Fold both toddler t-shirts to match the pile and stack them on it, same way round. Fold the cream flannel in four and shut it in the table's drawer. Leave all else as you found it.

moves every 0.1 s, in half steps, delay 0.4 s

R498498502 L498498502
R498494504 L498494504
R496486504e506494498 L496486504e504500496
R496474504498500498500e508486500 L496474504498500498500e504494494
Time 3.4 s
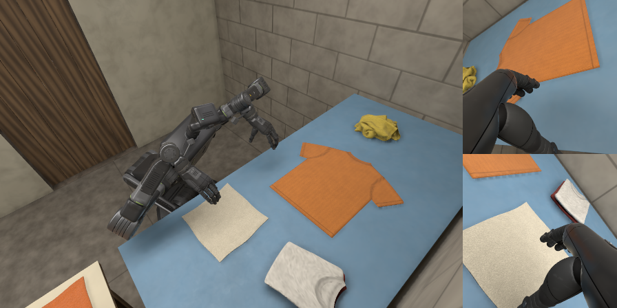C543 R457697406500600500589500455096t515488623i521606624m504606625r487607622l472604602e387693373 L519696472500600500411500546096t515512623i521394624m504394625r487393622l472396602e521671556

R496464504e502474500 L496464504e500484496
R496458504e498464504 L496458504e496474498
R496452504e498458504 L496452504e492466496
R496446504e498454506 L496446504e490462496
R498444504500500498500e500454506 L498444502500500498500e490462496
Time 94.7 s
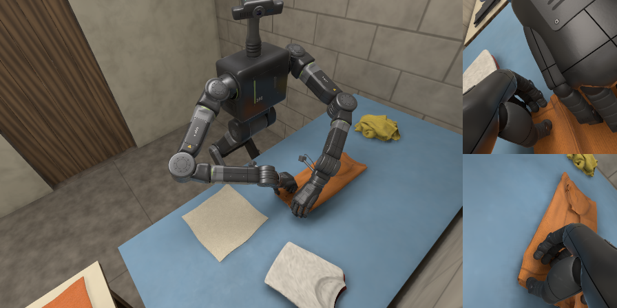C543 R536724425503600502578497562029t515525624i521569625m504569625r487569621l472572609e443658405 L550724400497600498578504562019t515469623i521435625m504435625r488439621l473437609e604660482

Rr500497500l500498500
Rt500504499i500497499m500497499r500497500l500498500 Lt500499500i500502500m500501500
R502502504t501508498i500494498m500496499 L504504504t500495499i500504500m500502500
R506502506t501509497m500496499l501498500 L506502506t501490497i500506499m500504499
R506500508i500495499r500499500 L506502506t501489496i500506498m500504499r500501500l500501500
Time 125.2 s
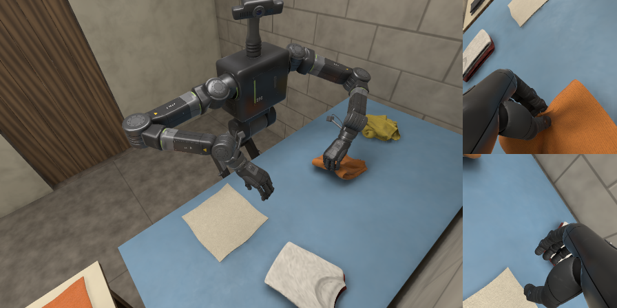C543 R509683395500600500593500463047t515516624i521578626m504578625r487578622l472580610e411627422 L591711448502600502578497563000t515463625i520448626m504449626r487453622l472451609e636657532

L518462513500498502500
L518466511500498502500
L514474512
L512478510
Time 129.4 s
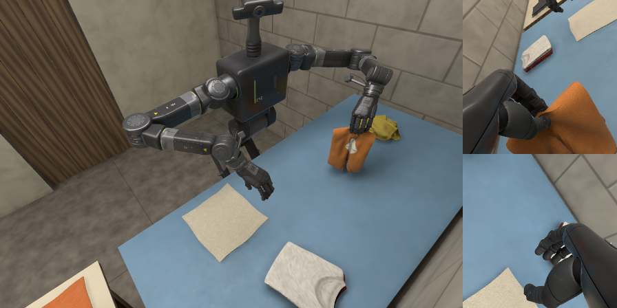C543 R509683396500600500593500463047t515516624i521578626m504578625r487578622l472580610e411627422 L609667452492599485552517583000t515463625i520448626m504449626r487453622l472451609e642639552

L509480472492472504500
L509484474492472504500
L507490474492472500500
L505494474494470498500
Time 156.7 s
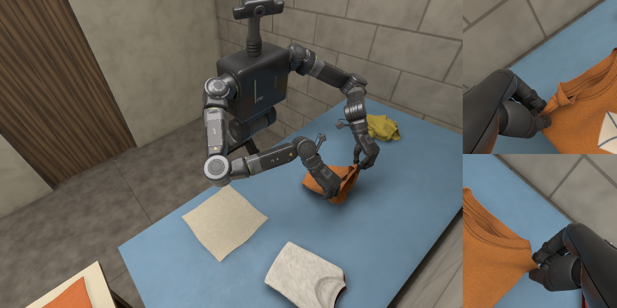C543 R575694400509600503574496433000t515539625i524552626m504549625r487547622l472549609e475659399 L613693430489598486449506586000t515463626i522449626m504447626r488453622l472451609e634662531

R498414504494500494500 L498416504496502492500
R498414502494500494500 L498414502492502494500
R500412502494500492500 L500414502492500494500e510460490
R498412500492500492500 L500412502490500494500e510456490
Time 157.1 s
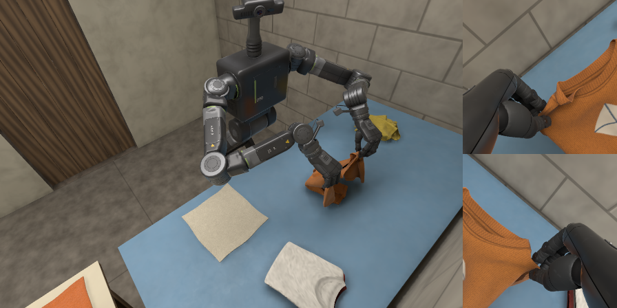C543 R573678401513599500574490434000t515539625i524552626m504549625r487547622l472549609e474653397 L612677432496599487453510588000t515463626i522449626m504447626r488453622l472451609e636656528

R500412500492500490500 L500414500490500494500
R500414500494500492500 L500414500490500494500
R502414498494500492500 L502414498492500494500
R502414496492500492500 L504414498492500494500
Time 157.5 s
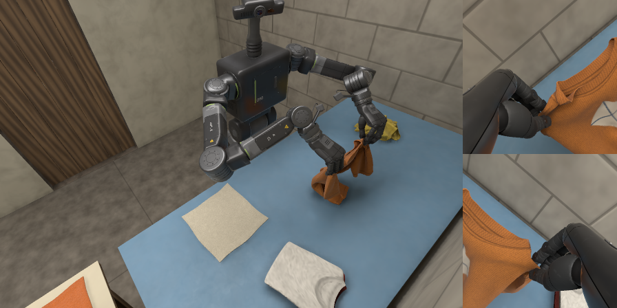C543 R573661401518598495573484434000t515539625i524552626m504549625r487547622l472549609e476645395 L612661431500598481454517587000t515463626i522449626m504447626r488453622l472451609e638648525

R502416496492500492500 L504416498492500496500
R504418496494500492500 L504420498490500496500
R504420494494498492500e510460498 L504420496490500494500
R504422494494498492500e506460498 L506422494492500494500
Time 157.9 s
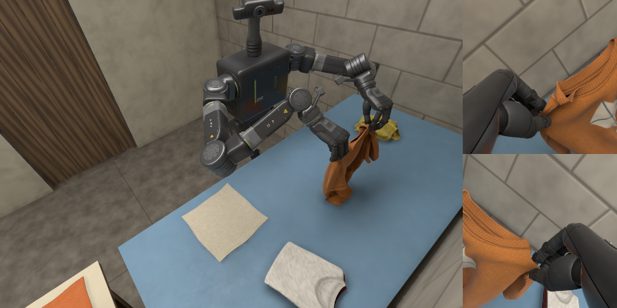C543 R574644400523597490572476435000t515539625i524552626m504549625r487547622l472549609e479638394 L613644430503597475454524586000t515463625i522449626m504447626r488453622l472451609e639641522

R504424492494500492500 L506424494492500494500
R506426494494500492500 L506428494492500496500
R506432492494500492500 L506432494492500496500
R506436492494500492500 L508436492492500496500
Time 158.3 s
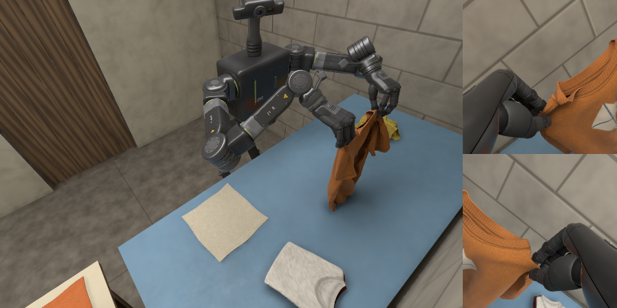C543 R575629399528595486571470437000t515539625i524552626m504550625r487547622l472549609e481630394 L614629429506595469455530584000t515463625i522449626m504447626r488453622l472451609e639634519

R506440492494500494500 L508440492492500496500
R506442492496500494500 L506444492494500496500e496466492
R504448494496500494500 L506448494494500496500
R504454494496500494500 L506452494494500496500
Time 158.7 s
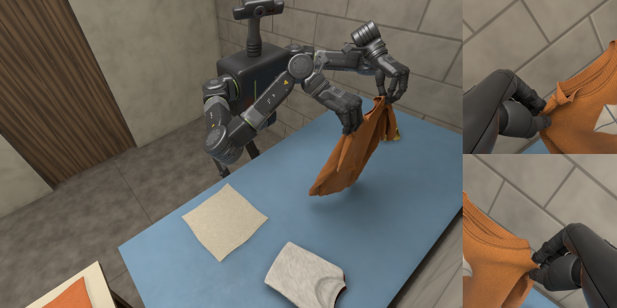C543 R577615397532593482570464438000t515539625i524552626m504550625r487547622l472549609e484624394 L616615427509593464456536582000t516463625i522449626m504447626r488453622l472451609e638627515

R504460494496500496500 L506460494494500496500
R504464494496500496500 L504464494
R502476498 L504478498
hold
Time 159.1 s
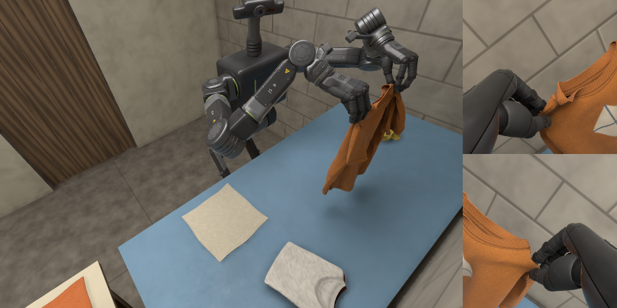C543 R578605395536591479568460439000t515539625i524552626m504550625r487547622l472549609e486619395 L617605425511591460457540581000t516463625i522449626m504447626r488453622l472451609e637621514

hold
hold
L498498502
hold
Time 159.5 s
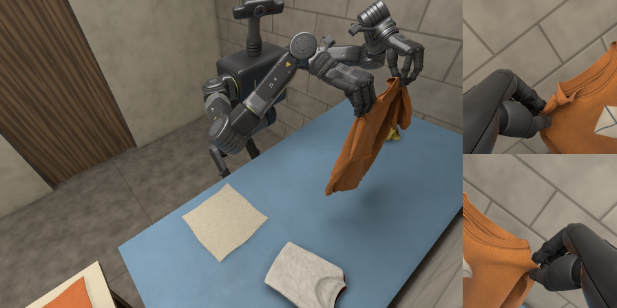C543 R579601394537590478568458440000t515539625i524552626m504550625r487547622l472549609e488617395 L618601424512590459457542580000t516463625i522449626m504447626r488453622l472451609e636619513

hold
hold
hold
hold
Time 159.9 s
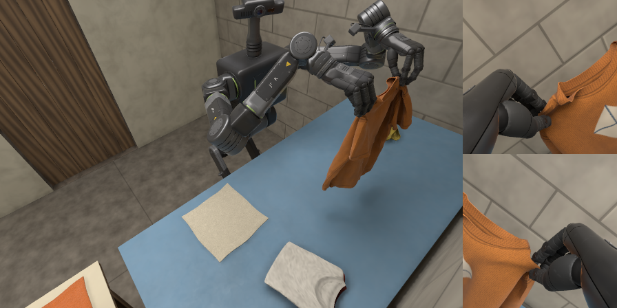C543 R579601394537590478568457440000t515539625i524552626m504550625r487547622l472549609e488617395 L618601424512590459457542580000t516463625i522449626m504447626r488453622l472451609e636619513

hold
hold
hold
hold
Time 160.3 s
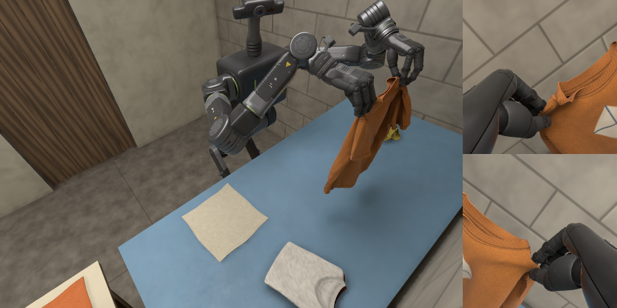C543 R579601394537590478568457440000t515539625i524552626m504550625r487547622l472549609e488617395 L618601424512590459457542580000t516463625i522449626m504447626r488453622l472451609e636619513

hold
hold
hold
hold
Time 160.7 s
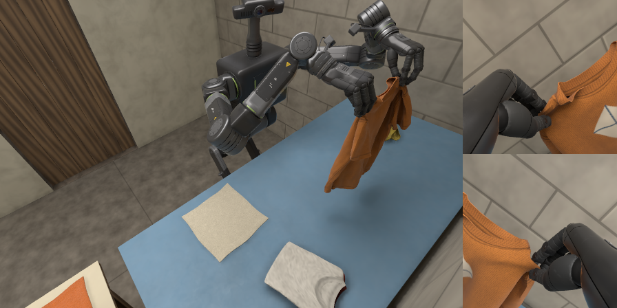C543 R579601394537590478568457440000t515539625i524552626m504550625r487547622l472549609e488617395 L618601424512590459457542580000t516463625i522449626m504447626r488453622l472451609e636619513

hold
hold
hold
hold
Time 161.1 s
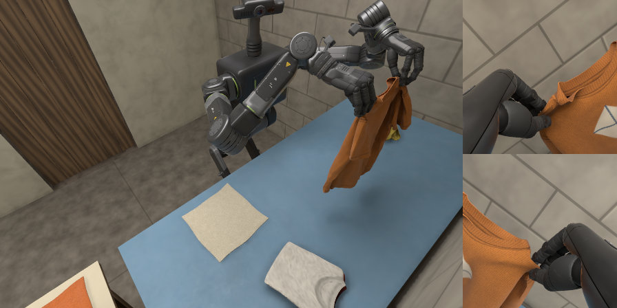C543 R579601394537590478568457440000t515539625i524552626m504550625r487547622l472549609e488617395 L618601424512590459457542580000t516463625i522449626m504447626r488453622l472451609e636619513

hold
hold
hold
hold
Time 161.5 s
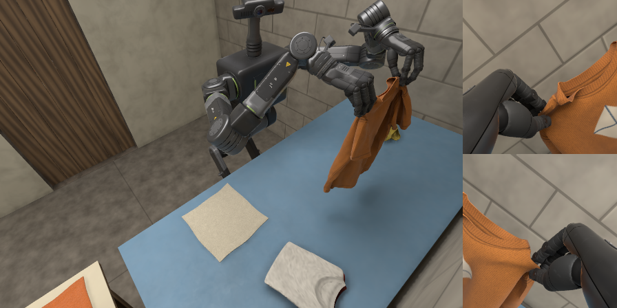C543 R579601394537590478568457440000t515539625i524552626m504550625r487547622l472549609e488617395 L618601424512590459457542580000t516463625i522449626m504447626r488453622l472451609e636619513

hold
hold
hold
hold
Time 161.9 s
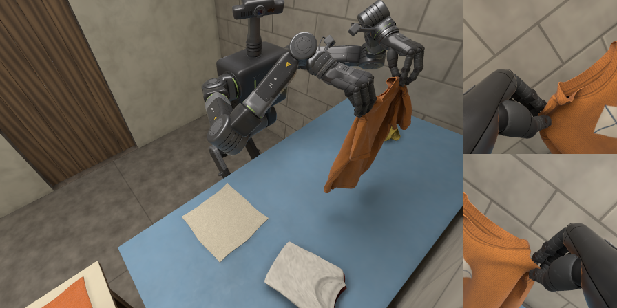C543 R579601394537590478568457440000t515539625i524552626m504550625r487547622l472549609e488617395 L618601424512590459457542580000t516463625i522449626m504447626r488453622l472451609e636619513

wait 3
R511498482500500498500 L513498484498500498500
R527498463498500496500 L527498465496502496500
R538500451496500496500 L536500451494502496500
R540500451496498494500 L538500449492502496500
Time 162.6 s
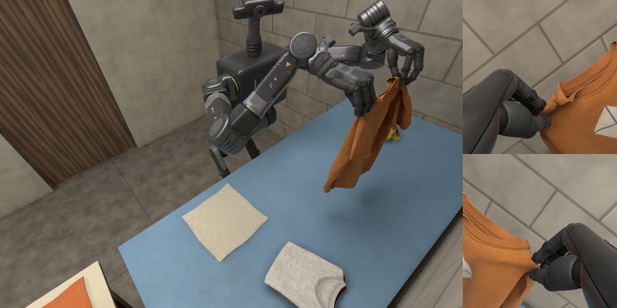C543 R579601394537590478568457440000t515539625i524552626m504550625r487547622l472549609e488617395 L618601424512590459457542580000t516463625i522449626m504447626r488453622l472451609e636619513

R540500451496498494500 L538500449492500496500
R539500453494498492500 L538500451492500496500
R539500453494498492500e516504504 L536500451492502496500
R539502453494498492500 L536502451492502496500
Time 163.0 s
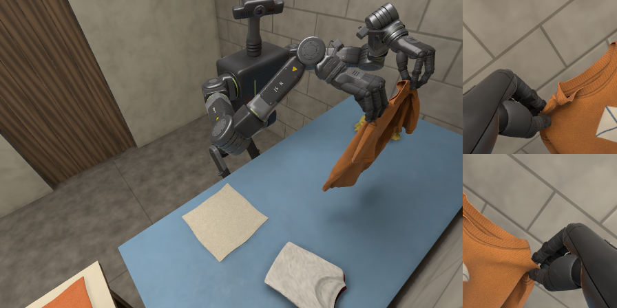C543 R586601385539589477567455441000t515539625i524552626m504550625r487547622l472549609e491618396 L625601415513589456459545579000t516463625i522449626m504447626r488453622l472451609e635621510

R538502451494500492500 L536502451492502494500
R536504451494500492500 L537504453492502494500
R535504455494498492500 L537504455490502494500
R533506457494498492500 L535508457490500494500
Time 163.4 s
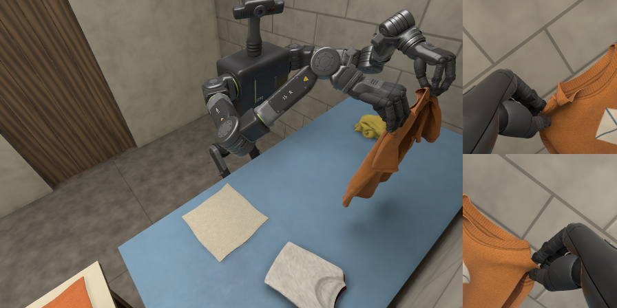C543 R594601375543586474566450444000t515539625i524552626m504550625r487547622l472549609e494619396 L632601405514586452460550577000t516463625i522449626m504447626r488453622l472451609e633622506

R533514459494498492500 L533514459490500494500
R531526459494500492500 L531526461492500496500
R529548461494500492500 L531548463492500496500e496528492
R527566467494500494500 L527568467492500496500e500538498
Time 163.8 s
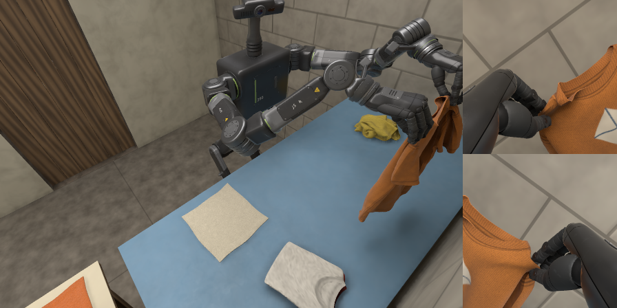C543 R602603365547583472564445446000t515539625i524552626m504550625r487547622l472549609e498621398 L640603395517583447463555575000t516463625i522449626m504447626r488453622l472451609e631623502

R515570482 L515570482496500498500
R500558500502500500500 L500556502502500500500
R477542527506500506500e474524493 L477540529508500504500
R460532549508500510500e464514489 L460532551510500506500
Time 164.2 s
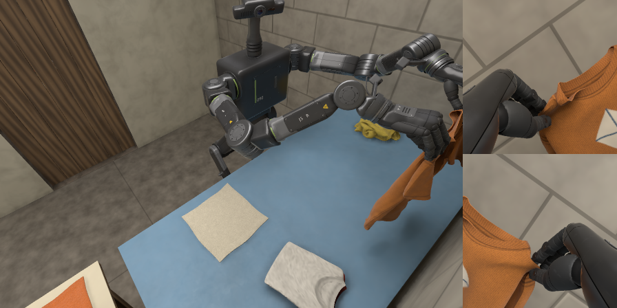C543 R608612357551580469562441448000t515539625i524552626m504550625r487547622l472549609e501627398 L646612387519580443465560572000t516463625i522449626m504447626r488453622l472451609e630629500

R444526570508500512500e456514487 L444526570512500508500
R438526578510500512500e452514487 L438528578514500508500
R438530578510500514500 L438530578516500508500
R442532574512500514500 L442532572516500508500
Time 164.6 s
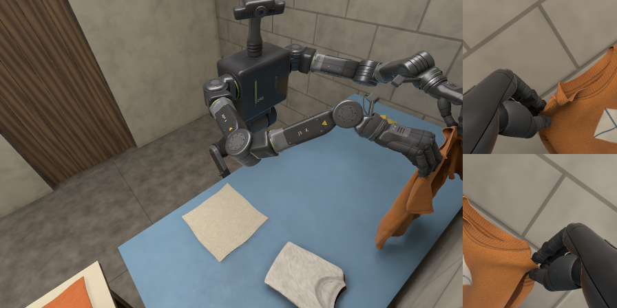C543 R606622361548582471563444447000t515539625i524552626m504550625r487547622l472549609e497632397 L643622390517582445464557574000t516463625i522449626m504447626r488453622l472451609e632634504

R446534570512500516500 L444534568518502509500
R448534566514500516500 L446536566518502509500
R448536566515500518500 L448536564518500509500
R448536566515498518500 L448538564520500509500
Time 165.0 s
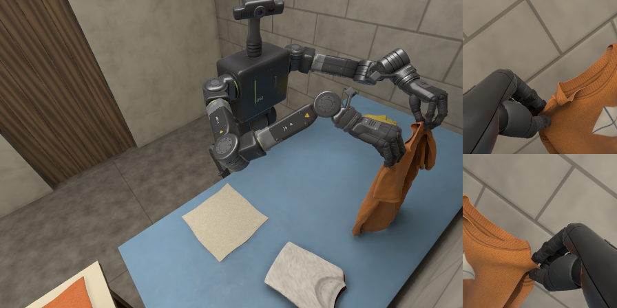C543 R594628376542588476567452443000t515539625i524552626m504550625r487547622l472549609e488636395 L632628405513587453461548579000t515463625i522449626m504447626r488453622l472451609e636638512

R450538564513498518500 L448538564520500509500e507500522
R452540562512500516500 L450540562520500509500
R454544559512500516500 L454542557518500509500
R454546557512500516500e480510499 L454548555518502509500
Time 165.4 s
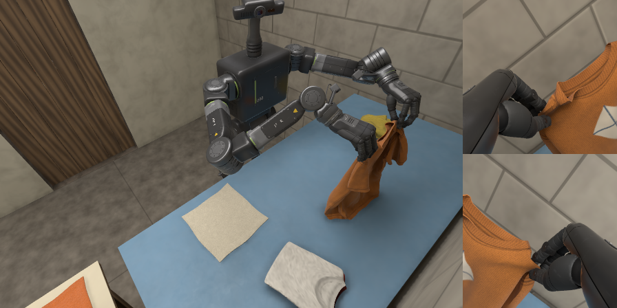C543 R582637391531594485572467439000t515539625i524552626m504550625r487547622l472549609e483638394 L620637420507594466458534584000t515463625i522449626m504447626r488453622l472451609e637641517

R458550555510500512500 L456550553514502506500
R458552553508500510500 L458554553510500506500
R460556551506500508500 L460556551508500504500
R460558551506498508500 L462560549508500504500
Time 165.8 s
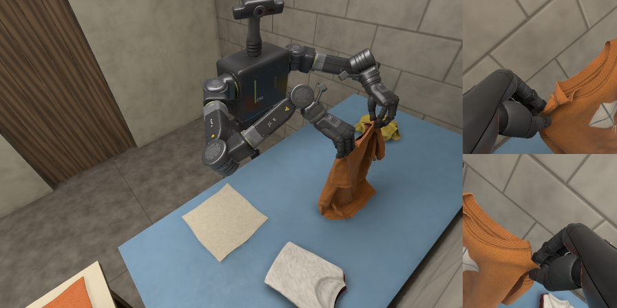C543 R574645401523597492574477437000t515539625i524552626m504550625r487547622l472549609e479640394 L612645430502597475457523587000t515463625i522449626m504447626r488453622l472451609e638642522

R462562549506498508500 L461562547508500504500
R463564545506500508500 L463564545508500504500
R467564541504500506500 L467564541508500504500
R469564539504500506500 L471564537508500504500
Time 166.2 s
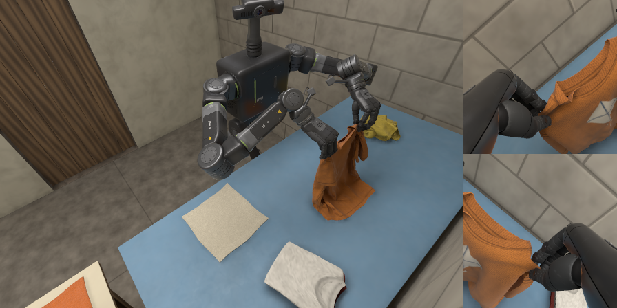C543 R566656411518598497576484436000t515539625i524552626m504550625r487547622l472549609e475645395 L604657440499598481457517589000t515463625i522449626m504447626r488453622l472451609e638648527

R471564535 L473564535e495526530
R475564533 L473564533e495526532
R475564531500500498500 L475564531498502498500
R477564529498500498500e470534513 L477564529
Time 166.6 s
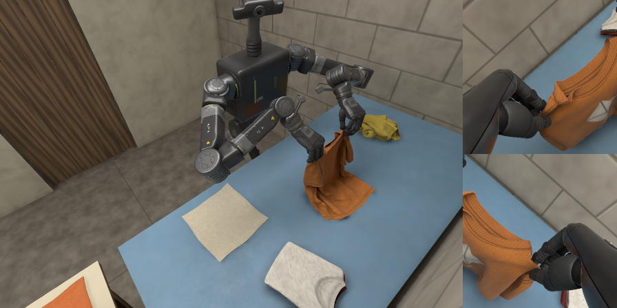C543 R559671421513599500576490436000t515539625i524552626m504550625r487547622l472549609e471652397 L597671449497599487456510589000t515463625i522449626m504447626r488453622l472451609e638654532

R479564527498500496500e470530515 L479564527496500498500
R481566525 L481564525
R483564521498500498500 L483564521496500498500
R485560518496500498500 L485562518496500498500
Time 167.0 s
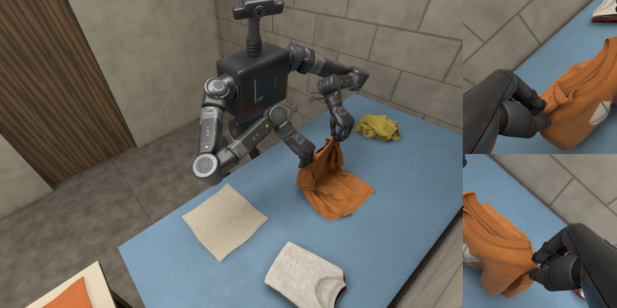C543 R555683426514599500576490436000t515539625i524552626m504550625r487547622l472549609e465659399 L593683455497599486457511589000t515463625i522449626m504447626r488453622l472451609e636660539

R487558516496500496500 L489560516496500498500
R487558516496500494500 L489558516494500496500
R486556514496500494500 L488556514494500496500
R488552512496500494500 L490552512494500496500
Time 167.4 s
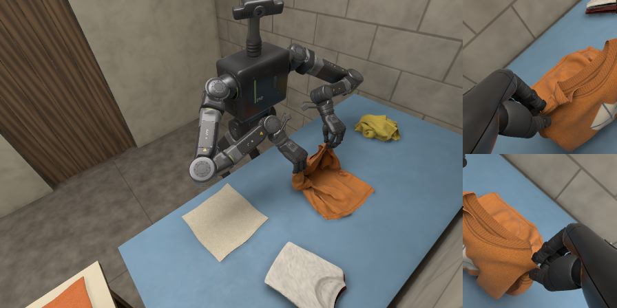C543 R552695430515599498576487436000t515539625i524552626m504550625r487547622l472549609e460665403 L589696459498599484457514589000t515463625i522449626m504447626r488453622l472451609e633667546

R490550510496500494500e477518519 L492550510494500498500e487514526
R492546508496500494500e480514515 L494546510494500498500
R496530504e488508510 L496530506
R498512502
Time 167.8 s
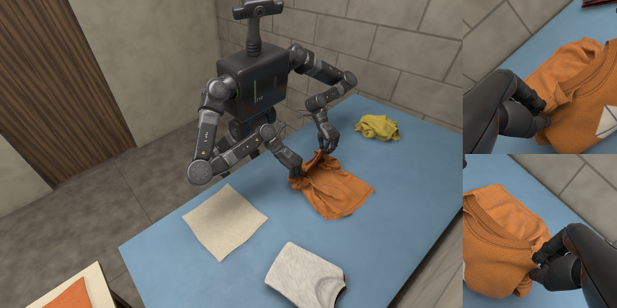C543 R550707433519598496575482437000t515539625i524552626m504550625r487547622l472549609e455671408 L587707461500598480457518588000t515463625i522449626m504447626r488453622l472451609e629672552

hold
hold
hold
hold
